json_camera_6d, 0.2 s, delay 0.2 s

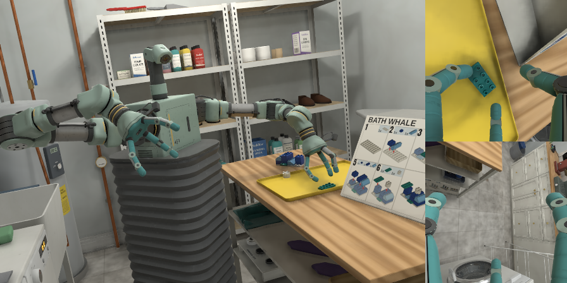R -129 25 986, 76 59 -26, -23 -13 -96, 142, tips 0 -82 147, 71 41 147, -71 41 147. L 427 120 1396, 38 89 -24, 41 -40 -82, 75, tips 0 46 147, 39 -23 147, -39 -23 146. Base. Camera 501, -13 -97 -19
{"right": {"position": [-0.129, 0.025, 0.986], "rotation": [0.602, -0.798, -0.035, -0.229, -0.130, -0.965], "gripper": 0.142, "thumb": [0.000, -0.082, 0.147], "index": [0.071, 0.041, 0.147], "middle": [-0.071, 0.041, 0.147]}, "left": {"position": [0.427, 0.120, 1.396], "rotation": [0.828, -0.216, 0.517, 0.410, -0.396, -0.822], "gripper": 0.075, "thumb": [0.000, 0.046, 0.147], "index": [0.039, -0.023, 0.147], "middle": [-0.039, -0.023, 0.146]}, "base": [0.000, 0.000, 0.000]}

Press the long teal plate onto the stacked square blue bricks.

{"right": {"position": [-0.129, 0.025, 0.986], "rotation": [0.601, -0.798, -0.035, -0.230, -0.131, -0.964], "gripper": 0.142, "thumb": [0.000, -0.082, 0.147], "index": [0.071, 0.041, 0.147], "middle": [-0.071, 0.041, 0.147]}, "left": {"position": [0.432, 0.143, 1.401], "rotation": [0.828, -0.216, 0.517, 0.410, -0.396, -0.822], "gripper": 0.075, "thumb": [0.000, 0.046, 0.147], "index": [0.039, -0.023, 0.147], "middle": [-0.039, -0.023, 0.146]}, "base": [0.000, 0.000, 0.000]}
